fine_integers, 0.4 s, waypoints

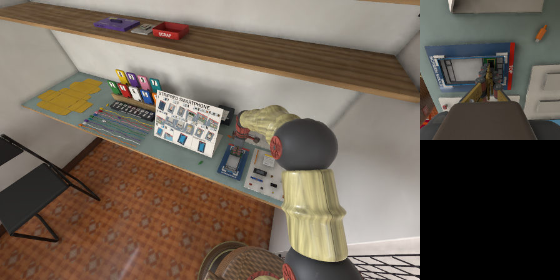R 557 357 833, 0 1 -100, 99 15 1, 0. Camera 40 234 1610, 52 31 -79, 52 -86 0
55670,35652,83323,-20480,-23802,-137,0

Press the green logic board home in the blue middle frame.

55431,35523,81102,-20467,-23800,-114,22
